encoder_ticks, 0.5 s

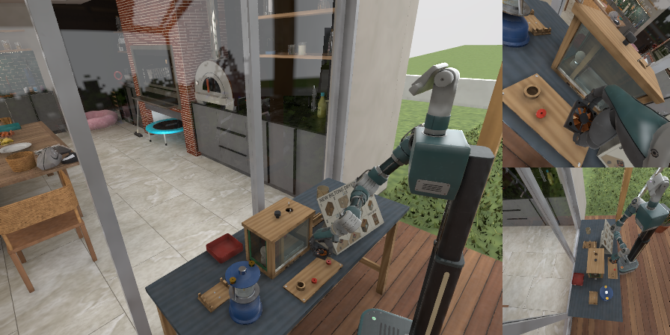R joints 38 -1 -88 89 1 -96 94, 399 182 890, 0 -1 -100, 99 -14 1, 54, tips 15 8 124, 24 78 125, 6 78 125, -10 42 56, -22 41 51. Torso joints 858. Base. Camera 178 1203 1803, 43 -79 -43, -89 -46 -5
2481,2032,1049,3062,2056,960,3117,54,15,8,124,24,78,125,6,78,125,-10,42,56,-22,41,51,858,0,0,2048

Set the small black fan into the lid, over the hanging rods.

2580,2036,1158,3186,2145,813,3040,40,15,21,123,24,72,124,6,71,124,-10,43,56,-21,41,51,857,0,0,2048
